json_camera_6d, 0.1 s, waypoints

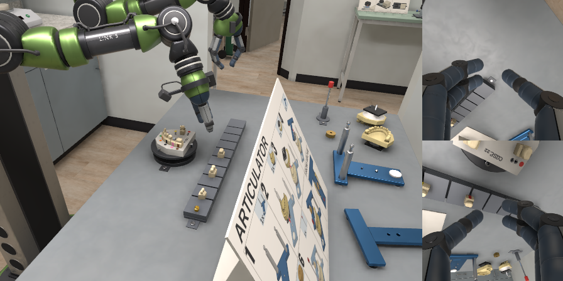R -10 -48 786, 22 66 72, -28 -67 69, 23, tips 0 -21 145, 12 20 147, -12 19 147. L 49 -250 1005, -2 84 54, 95 -16 28, 23, tips 0 21 145, 12 -20 147, -12 -19 147. Base. Camera 500, 2 -84 -54
{"right": {"position": [-0.010, -0.048, 0.786], "rotation": [-0.936, 0.350, -0.037, -0.278, -0.669, 0.689], "gripper": 0.023, "thumb": [0.000, -0.021, 0.145], "index": [0.012, 0.020, 0.147], "middle": [-0.012, 0.019, 0.147]}, "left": {"position": [0.049, -0.250, 1.005], "rotation": [-0.324, -0.518, 0.792, 0.946, -0.159, 0.283], "gripper": 0.023, "thumb": [0.000, 0.021, 0.145], "index": [0.012, -0.020, 0.147], "middle": [-0.012, -0.019, 0.147]}, "base": [0.000, 0.000, 0.000]}

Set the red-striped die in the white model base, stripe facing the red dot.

{"right": {"position": [0.008, -0.039, 0.779], "rotation": [-0.868, 0.459, -0.191, -0.469, -0.628, 0.622], "gripper": 0.024, "thumb": [0.000, -0.021, 0.145], "index": [0.012, 0.021, 0.147], "middle": [-0.012, 0.019, 0.147]}, "left": {"position": [0.049, -0.250, 1.005], "rotation": [-0.329, -0.520, 0.788, 0.944, -0.158, 0.290], "gripper": 0.023, "thumb": [0.000, 0.021, 0.146], "index": [0.012, -0.020, 0.147], "middle": [-0.012, -0.020, 0.147]}, "base": [0.000, 0.000, 0.000]}
